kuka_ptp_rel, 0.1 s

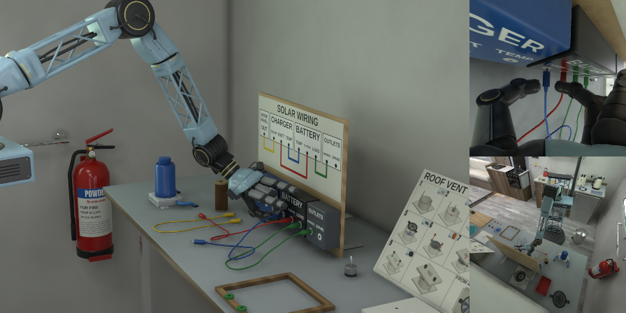R joints -1 62 -9 94 79 -30 4, 860 -234 63, 41 -61 -67, -16 -78 61, 24, tips 0 -25 157, 30 125 157, 0 22 160, -30 121 161. Torso joints 660. Camera -490 -1793 780, 59 77 -25, 79 -61 0

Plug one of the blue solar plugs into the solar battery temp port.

PTP_REL {A1 0.39, A2 0.17, A3 0.26, A4 1.71, A5 -7.40, A6 -1.98, A7 6.61}
GRIP(24.1)
